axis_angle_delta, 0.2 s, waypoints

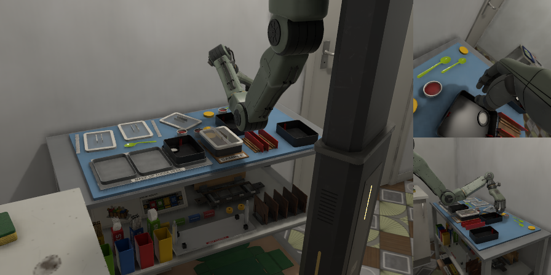R 507 -421 924, 0 0 -100, -44 -90 0, 16, tips 19 39 148, 31 74 150, 8 74 150, -14 49 80. Base. Camera -414 986 1599, 55 -70 -45, -78 -62 1

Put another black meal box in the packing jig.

position: 0.0 -0.3 -0.6; rotation: -0.94 0.12 -0.32 0.4; gripper: 1.6; thumb: 0.0 0.1 0.0; index: 0.0 0.0 0.0; middle: 0.0 0.0 0.0; ring: 0.0 0.0 0.0
base: 0.0 0.0 -0.1
